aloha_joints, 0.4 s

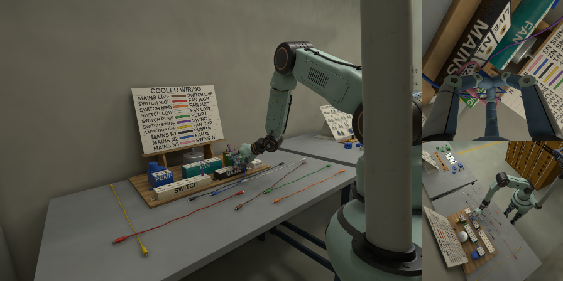R joints 17 50 107 141 49 -166, 646 -84 887, 85 22 -47, 46 12 88, 0, tips 0 -8 130, 7 1 135, -8 1 135. Torso joints 299. Base. Camera -175 567 1227, 82 -53 -22, -55 -83 -6
[0.293, 0.872, 1.866, 2.465, 0.848, -2.902, 0.00, 0.000, -0.008, 0.130, 0.007, 0.001, 0.135, -0.008, 0.001, 0.135, 0.299, 0.000, 0.000, 0.000]

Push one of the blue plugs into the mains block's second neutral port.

[0.289, 0.890, 1.839, 2.446, 0.803, -2.878, 0.04, 0.000, 0.000, 0.124, -0.014, -0.008, 0.115, 0.014, -0.008, 0.115, 0.299, 0.000, 0.000, 0.000]
